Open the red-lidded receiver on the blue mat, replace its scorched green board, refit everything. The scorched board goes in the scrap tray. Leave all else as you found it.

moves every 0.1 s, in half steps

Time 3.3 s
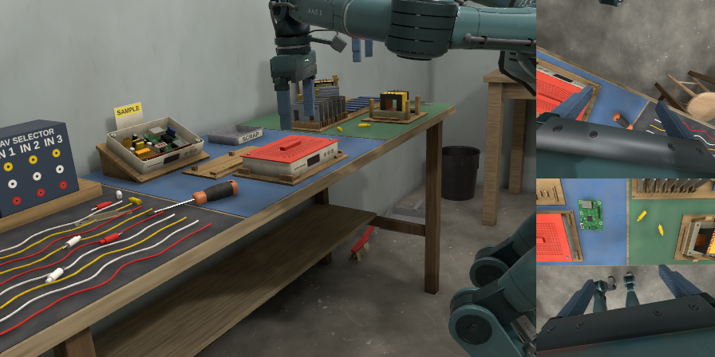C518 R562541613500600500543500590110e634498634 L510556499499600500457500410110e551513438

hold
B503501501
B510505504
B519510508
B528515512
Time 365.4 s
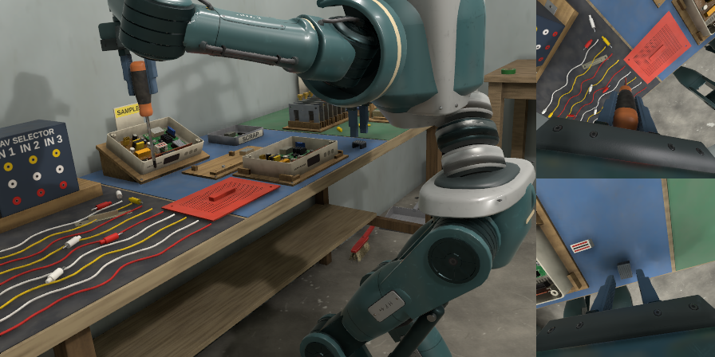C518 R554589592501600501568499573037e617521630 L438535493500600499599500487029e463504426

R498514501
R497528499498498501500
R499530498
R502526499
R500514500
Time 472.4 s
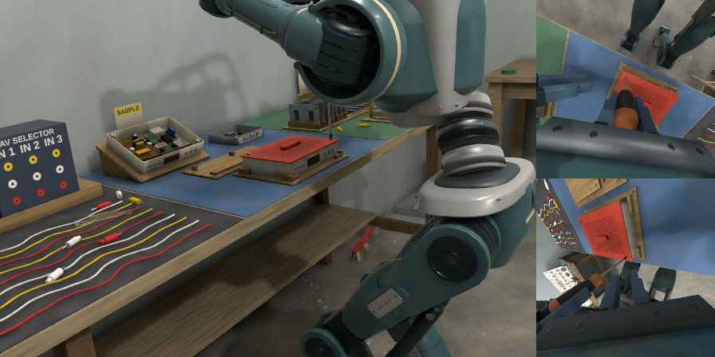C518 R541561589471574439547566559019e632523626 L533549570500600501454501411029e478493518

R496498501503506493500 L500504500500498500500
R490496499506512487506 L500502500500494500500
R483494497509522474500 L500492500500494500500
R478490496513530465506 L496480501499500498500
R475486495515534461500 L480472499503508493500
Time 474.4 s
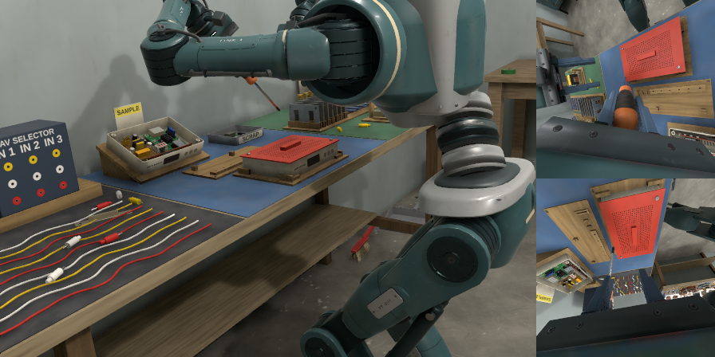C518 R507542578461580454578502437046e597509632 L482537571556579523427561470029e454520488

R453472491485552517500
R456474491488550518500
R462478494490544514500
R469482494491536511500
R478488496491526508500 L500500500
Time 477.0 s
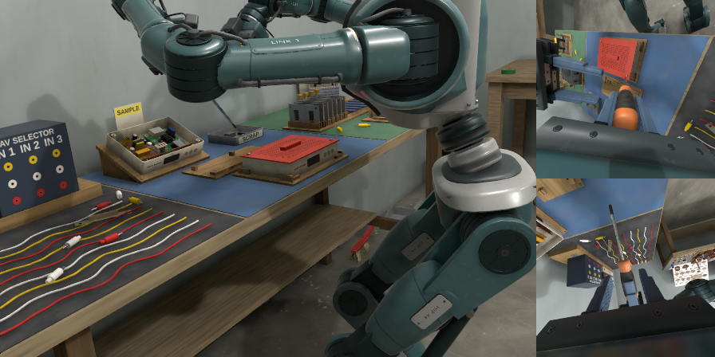C518 R470534533448565444574501433046e538504627 L461537523540579546447561441029e472520436

hold
hold
hold
R491512489
R479526480
R472534473
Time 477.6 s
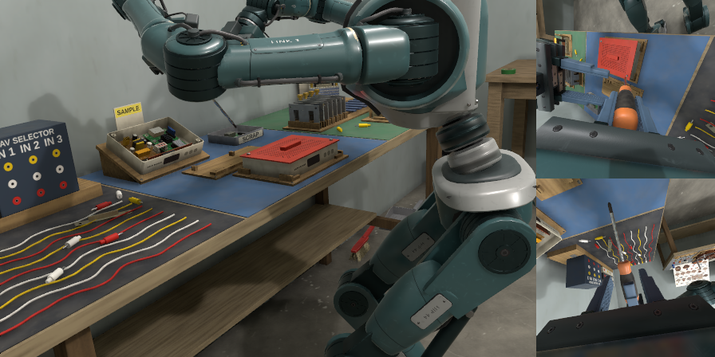C518 R468537531448565445574501432046e535505626 L461537524540579545447561441029e472520437

R471532471499498498500
R474528476
R479524483
R489514491
hold
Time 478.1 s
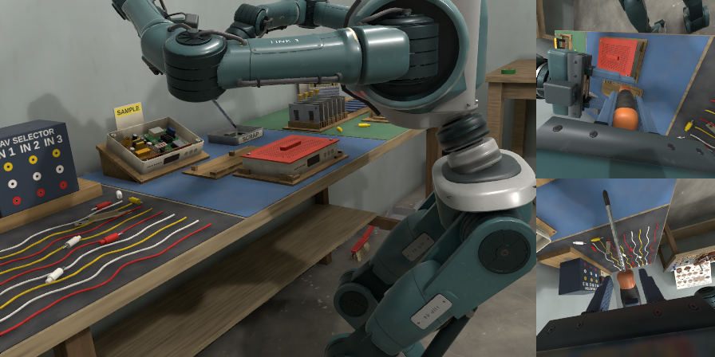C518 R461544525449565444574500433046e528507621 L461537524540579545447561441029e472520437

hold
R502500499500500500493
hold
R500500500500500500493
R500500500500500500493
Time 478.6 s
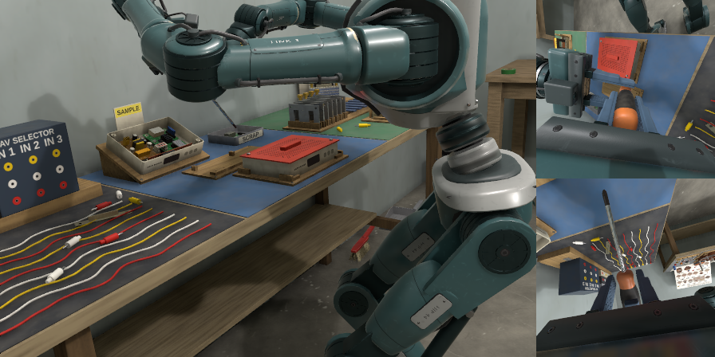C518 R462544525449565444574500433032e528507621 L461537524540579545447561441029e472520437

R500500500500500500493
R500500500500500500493
R500498500500500500493
hold
hold
R498500501500500500493
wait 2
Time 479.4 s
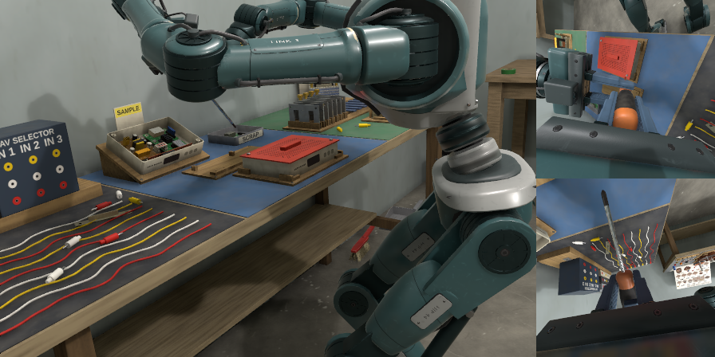C518 R462544525449565444575500433027e527507621 L461537524540579546447561441029e472520437

L502500499500500500521
hold
hold
hold
hold
hold
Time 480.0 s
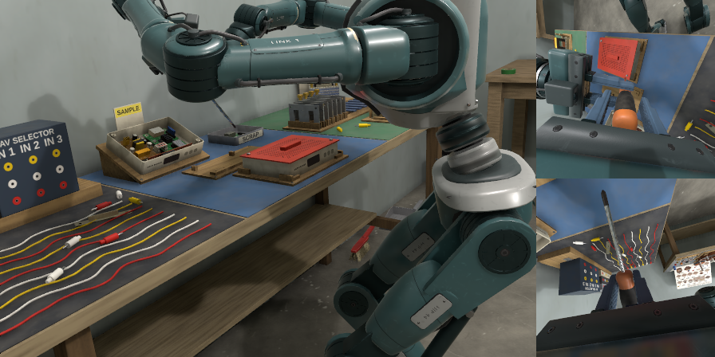C518 R461544525449565444574500433027e527507621 L461537523540579546447561441050e472520436

L491482489
L480462477
L472448466498500501500
L470448455496498501500
L477466433488488503500
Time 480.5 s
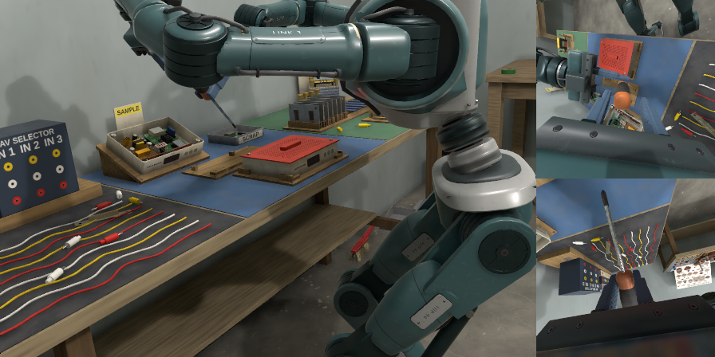C518 R461544525449565444574500433027e527507621 L455526515539581545448559438050e473515435

L486488413481480508500
L492504402476474511500
L497514398473472511500
L499518397473472511500e534486422
L499520397473472511500e536488428
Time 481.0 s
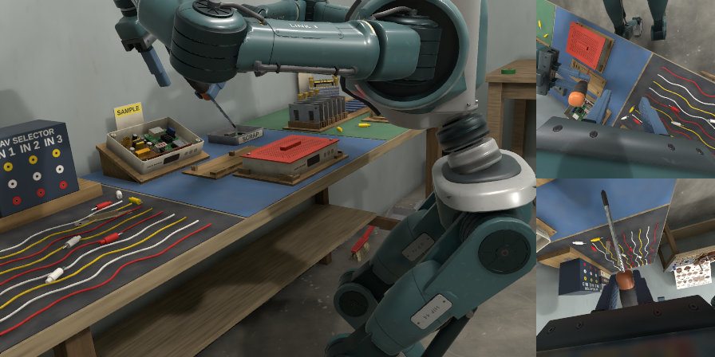C518 R461544525449565444574500433027e528507621 L454528487520593532463538415050e480511416

R501502497503492501500 L499518397472472509500
R501508494506482498500 L498518396472472509500e539490440
R501516490511468498500 L499518395473472511500e545482441
R501522487513456498500 L501516396473472511500e545488446
R502524484514450496500 L500514406475474509500e539494457
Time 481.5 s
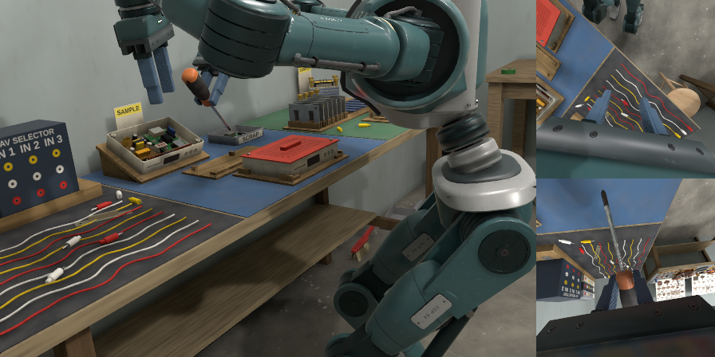C518 R462548523467572438590503456027e524509619 L454533458505599511486512402050e491509398

R502524484516446494500 L500512421478478507500e536492464
R503524486518444498500 L501508440484484506500e528494474
R504526488518444498500 L499506460489490505500e518498483
R502526489517446501500 L499504481494496502500
R499526488516446502500 L501502494
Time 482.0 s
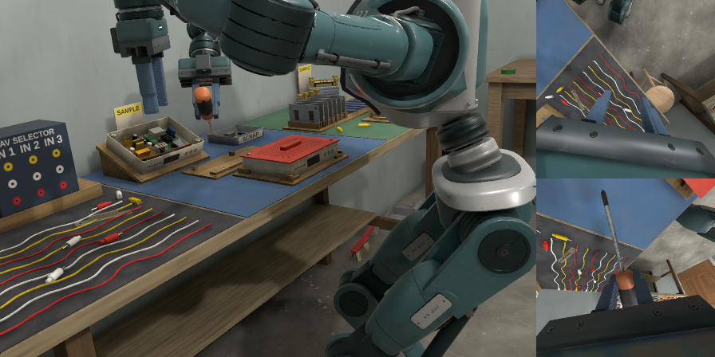C518 R462555519502582443600504508026e513515608 L454535447500600501497501400050e498508392

R501526490517444503500
R501524490518444505500
R499524491516446506500
R497526492516446509500
R496526493514446510500
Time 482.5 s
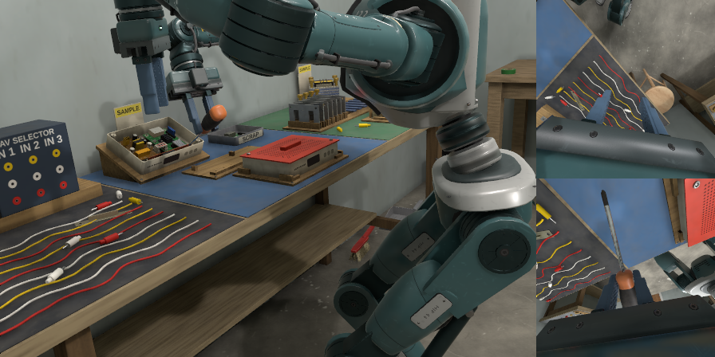C518 R462562517522590463581503558026e503516592 L454535447500600501496501400050e498508392

R494524492512446511500
R494524492512444514500
R493524493512444514500
R493524493510446515500
R492524491508446516500
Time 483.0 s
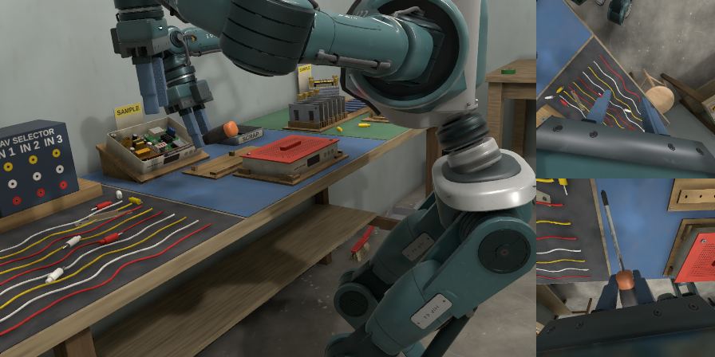C518 R460568514524596486541503591026e498517579 L454535447500600501496501400050e498508392

R491524489506446516500e495492467
R491522489504446517500e496498476
R491522489502446518500e496504483
R489522488499446517500e497500485
R489526488498446516500e500506493
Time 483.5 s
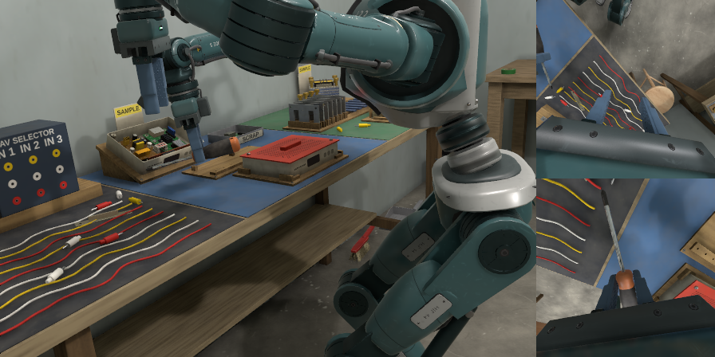C518 R458575511512599499489503599026e497517572 L454535446500600501496501400050e498508392

R489528488498448516500
R492532488498454516500
R492540491500460514500 L500500500
R493550493499470510500
R497560495499482506500
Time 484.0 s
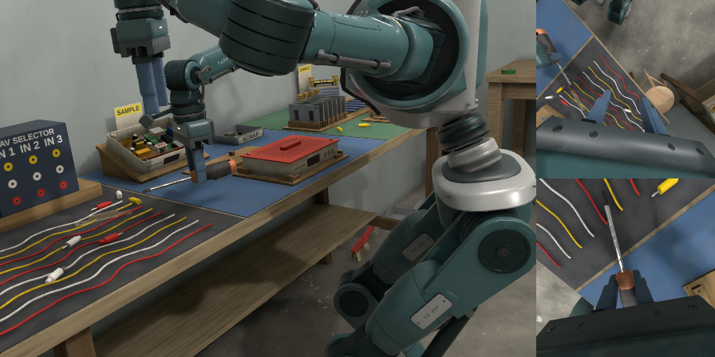C518 R455587509501600500453500588026e497521571 L454535447500600501496501400050e498508392

R499556498
R500546500
R500536500
R500526500
R501514502
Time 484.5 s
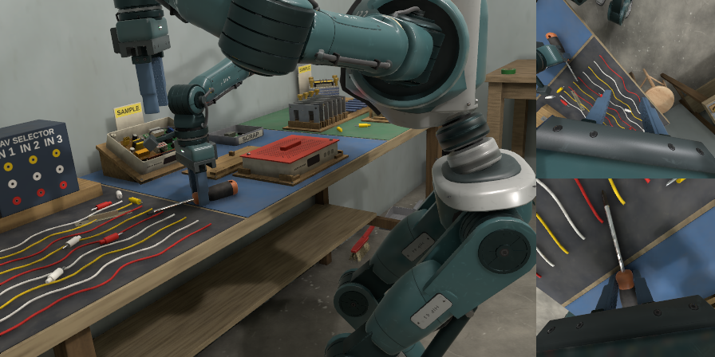C518 R455597509500600500452500588027e497528570 L454535447500600501496501400050e498508392

hold
hold
R500504500500500500513
hold
hold
R499502503
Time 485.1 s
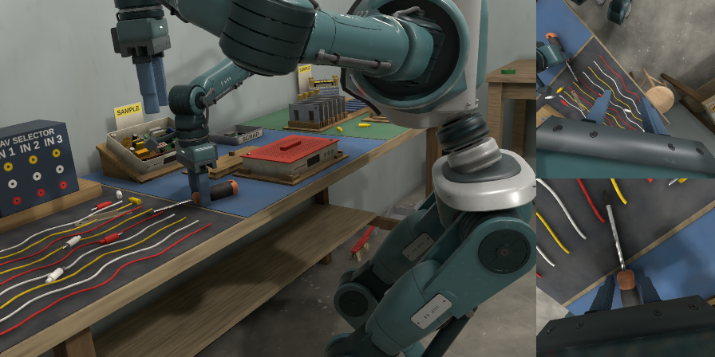C518 R455597508500600500452500588039e497528570 L454535446500600501496501400050e498508392

hold
hold
R499480503
R501454504
R507432507
R513418513
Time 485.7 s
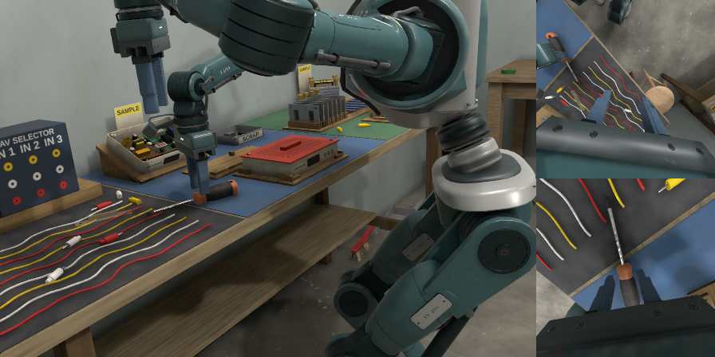C518 R456589509499600500452500588039e497523572 L454535447500600501496501400050e498508392

R521412520
R526412524
R522430522
R514452514
R507476507
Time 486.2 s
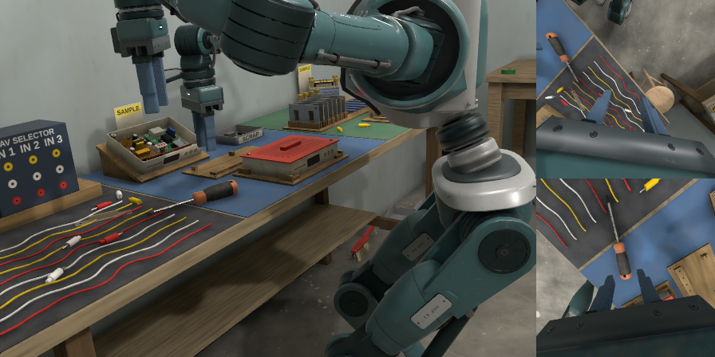C518 R461568514499600500452500588039e499512580 L454535447500600501496501400050e498508392

hold
hold
hold
hold
hold
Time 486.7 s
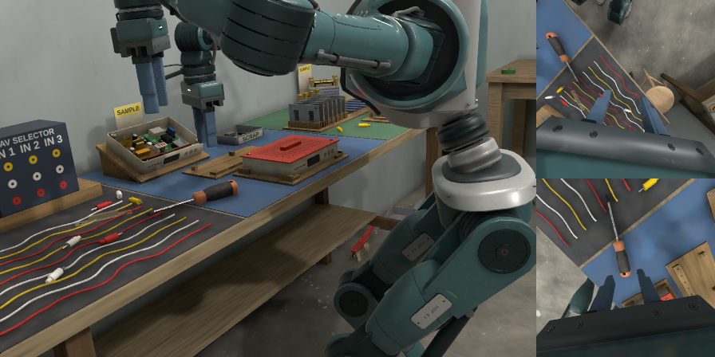C518 R462567515500600500452500588039e499512580 L454535447500600501496501400050e498508392

hold
hold
hold
hold
hold
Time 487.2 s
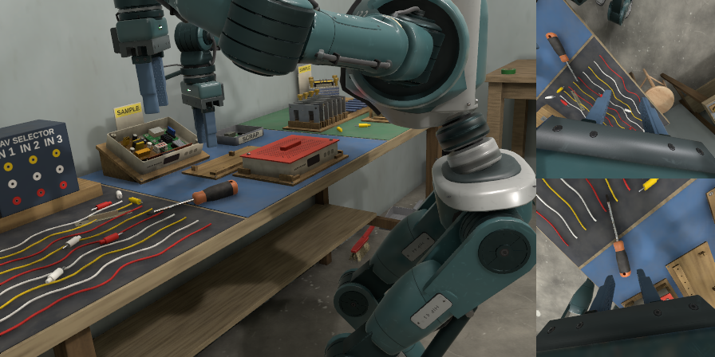C518 R462567515500600500452500588039e499512580 L454535447500600501496501400050e498508392

done
